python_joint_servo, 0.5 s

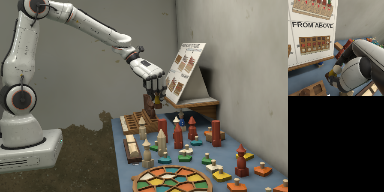R joints -28 11 109 -60 58 90, 625 179 168, 13 14 -98, 68 -73 -2, 10, tips 21 45 176, 22 87 178, 9 64 89, -15 61 79, -31 59 72. Torso joints 461. Base. Camera 399 -1310 433, 11 98 -17, 99 -12 -8
arm.servo_j([-0.487, 0.190, 1.896, -1.042, 1.007, 1.569])
arm.gripper.move(0.010)
arm.move_thumb(0.021, 0.045, 0.176)
arm.move_index(0.022, 0.087, 0.178)
arm.move_middle(0.009, 0.064, 0.089)
arm.move_ring(-0.015, 0.061, 0.079)
arm.move_little(-0.031, 0.059, 0.072)
torso.move(0.461)
base.move(0.000, 0.000, 0.000)

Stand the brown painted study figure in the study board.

arm.servo_j([-0.587, 0.323, 1.856, -1.084, 1.097, 1.786])
arm.gripper.move(0.000)
arm.move_thumb(0.023, 0.057, 0.172)
arm.move_index(0.024, 0.075, 0.174)
arm.move_little(-0.030, 0.058, 0.072)
